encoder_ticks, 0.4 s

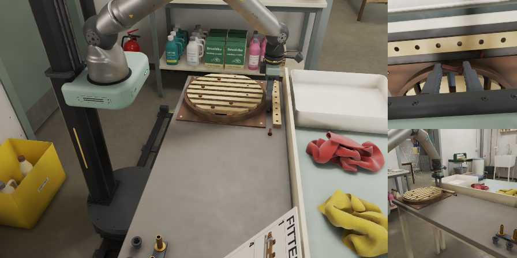R joints 4 53 21 83 -23 48 24, 636 97 63, 0 0 -100, 0 -100 0, 35. Torso joints 550. Base. Camera 545 -972 703, -15 77 -62, 98 17 -2
2093,2650,2283,2996,1791,2590,2324,35,550,0,0,2048

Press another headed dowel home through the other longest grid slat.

2221,2602,2293,3083,1784,2558,2232,0,550,0,0,2048
